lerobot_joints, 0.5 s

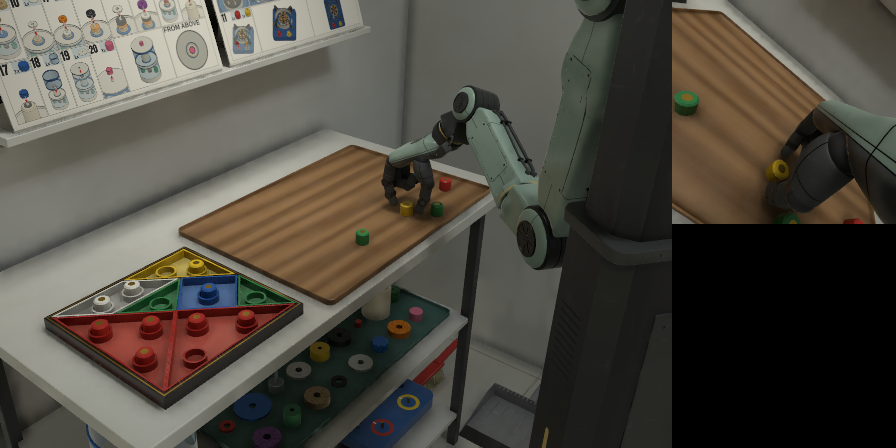R joints -1 3 110 24 -84 -37, 547 100 32, 0 0 -100, 75 66 0, 24, tips 19 27 149, 20 87 150, 8 52 89, -14 48 80. Torso joints 654. Base. Camera -735 565 718, 85 -21 -48, -23 -97 1
{"j1.pos": -0.5, "j2.pos": 2.9, "j3.pos": 109.7, "j4.pos": 23.5, "j5.pos": -83.6, "j6.pos": -37.3, "grip.pos": 21, "thumb_x.pos": 19.3, "thumb_y.pos": 26.7, "thumb_z.pos": 149.0, "index_x.pos": 19.8, "index_y.pos": 86.8, "index_z.pos": 149.8, "middle_x.pos": 8.2, "middle_y.pos": 52.4, "middle_z.pos": 89.3, "ring_x.pos": -13.5, "ring_y.pos": 48.3, "ring_z.pos": 79.7, "t1.pos": 654.5, "forward.pos": 0.0, "left.pos": 0.0, "turn_left.pos": 0.0}

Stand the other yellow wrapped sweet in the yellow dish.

{"j1.pos": -0.5, "j2.pos": 2.7, "j3.pos": 109.7, "j4.pos": 23.6, "j5.pos": -83.2, "j6.pos": -37.5, "grip.pos": 10, "thumb_x.pos": 19.4, "thumb_y.pos": 36.2, "thumb_z.pos": 148.1, "index_x.pos": 20.0, "index_y.pos": 79.4, "index_z.pos": 149.9, "middle_x.pos": 8.1, "middle_y.pos": 52.5, "middle_z.pos": 89.1, "ring_x.pos": -13.6, "ring_y.pos": 48.0, "ring_z.pos": 79.6, "t1.pos": 654.4, "forward.pos": -0.1, "left.pos": 0.0, "turn_left.pos": 0.0}
